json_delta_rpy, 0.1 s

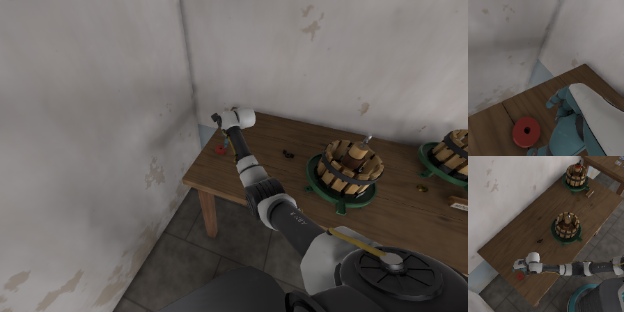R 691 -291 72, 6 23 -97, 96 -26 0, 50, tips 15 3 125, 15 91 126, 6 44 74, -10 40 66, -21 39 59. Base. Head -26 43. Camera 97 -40 632, 61 -32 -72, -44 -90 3

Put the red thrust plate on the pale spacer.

{"arm": {"position": {"x": 1.7, "y": 3.6, "z": -13.1}, "rotation": {"roll": 0.1, "pitch": 0.0, "yaw": -0.5}, "grip": 0.46, "thumb": {"thumb_x": 0.0, "thumb_y": 6.5, "thumb_z": 0.0}, "index": {"index_x": 0.0, "index_y": -5.7, "index_z": 0.0}, "middle": {"middle_x": 0.0, "middle_y": 1.0, "middle_z": -1.1}}}
